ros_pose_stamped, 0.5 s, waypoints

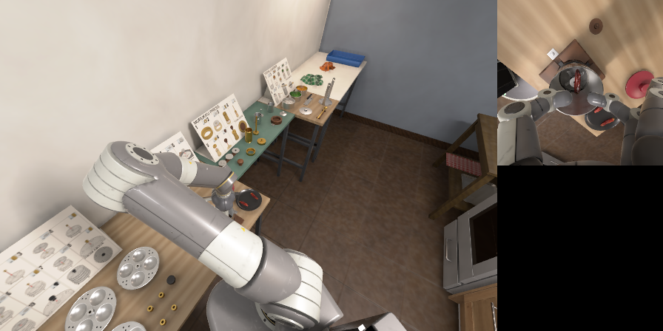R 499 16 129, 13 5 -99, 96 -25 11, 23, tips 0 -25 158, 30 119 162, 0 22 160, -30 122 159. Base. Camera 11 122 976, 61 -30 -74, -44 -90 0
pose: {position: {x: 0.4994, y: 0.0159, z: 0.1286}, orientation: {x: 0.788, y: 0.611, z: 0.066, w: 0.019}}
gripper: {position: 0.0231}
thumb: {thumb_x: 0.0000, thumb_y: -0.0246, thumb_z: 0.1576}
index: {index_x: 0.0303, index_y: 0.1190, index_z: 0.1620}
middle: {middle_x: 0.0000, middle_y: 0.0218, middle_z: 0.1604}
ring: {ring_x: -0.0303, ring_y: 0.1221, ring_z: 0.1594}
base: {forward: 0.0000, left: 0.0000, turn_left: 0.000}

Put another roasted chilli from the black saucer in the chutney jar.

pose: {position: {x: 0.4920, y: 0.0035, z: 0.1508}, orientation: {x: 0.788, y: 0.611, z: 0.066, w: 0.019}}
gripper: {position: 0.0329}
thumb: {thumb_x: 0.0000, thumb_y: -0.0291, thumb_z: 0.1576}
index: {index_x: 0.0303, index_y: 0.1259, index_z: 0.1556}
middle: {middle_x: 0.0000, middle_y: 0.0263, middle_z: 0.1604}
ring: {ring_x: -0.0303, ring_y: 0.1260, ring_z: 0.1556}
